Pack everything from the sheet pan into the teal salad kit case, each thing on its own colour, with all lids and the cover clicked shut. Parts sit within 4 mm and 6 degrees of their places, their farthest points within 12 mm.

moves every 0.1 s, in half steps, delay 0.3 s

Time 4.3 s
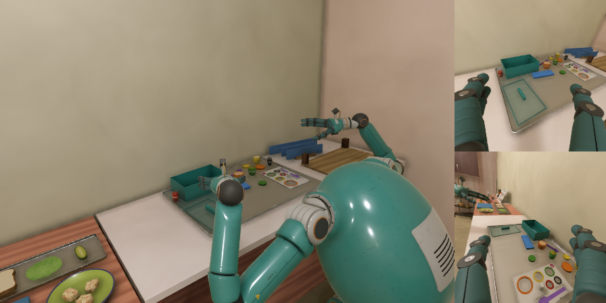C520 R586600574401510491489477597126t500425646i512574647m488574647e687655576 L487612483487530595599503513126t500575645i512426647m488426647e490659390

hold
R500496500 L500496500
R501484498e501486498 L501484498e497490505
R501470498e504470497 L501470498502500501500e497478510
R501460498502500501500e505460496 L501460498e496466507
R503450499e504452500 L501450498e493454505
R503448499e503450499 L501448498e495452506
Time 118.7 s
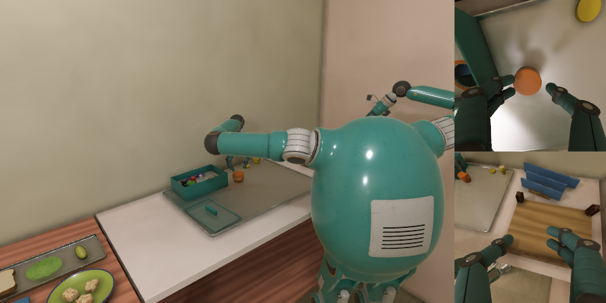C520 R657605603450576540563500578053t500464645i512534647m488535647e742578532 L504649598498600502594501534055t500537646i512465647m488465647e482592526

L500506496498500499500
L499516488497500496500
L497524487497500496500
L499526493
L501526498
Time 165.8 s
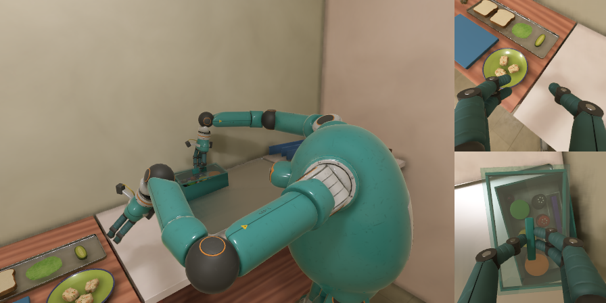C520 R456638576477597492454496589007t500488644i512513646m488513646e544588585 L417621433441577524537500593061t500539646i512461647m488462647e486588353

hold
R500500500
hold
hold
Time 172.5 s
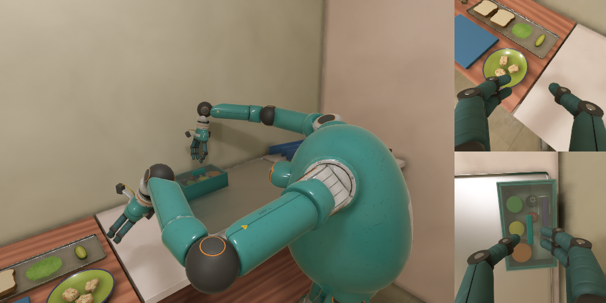C520 R457626582478597491443494582037t500472646i512526647m488526647e543583585 L417621432441577524537500593061t500539646i512461647m488462647e486588353

hold
Rt500499500
Ri500501500
hold
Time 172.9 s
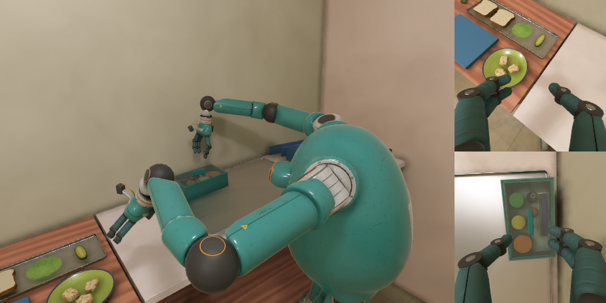C520 R460622584478597491443494582058t500462646i512537647m488537647e546580587 L417621433441577524537500593061t500539646i512461647m488462647e486588353

Rm500501500
hold
hold
hold
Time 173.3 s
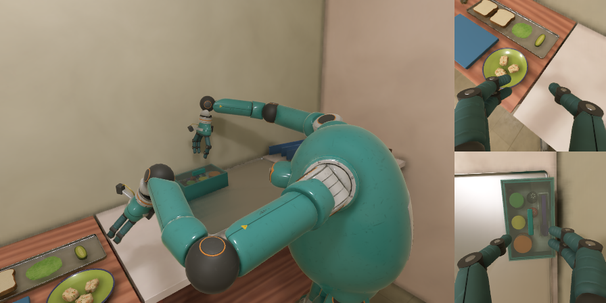C520 R460622584478597491443495582059t500461646i512538647m488537647e546580586 L417621433441577524537500593061t500539646i512461647m488462647e486588353

hold
hold
hold
hold
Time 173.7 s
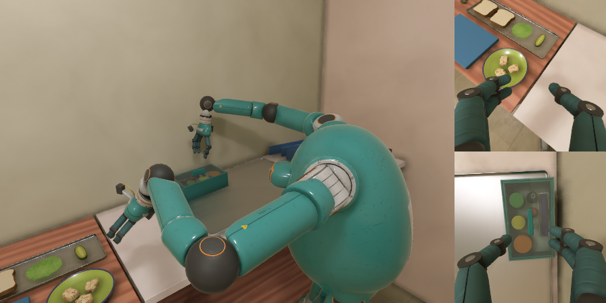C520 R460622584478597491443495582059t500461646i512538647m488538647e546580586 L417621433441577524537500593061t500539646i512461647m488462647e486588353

done
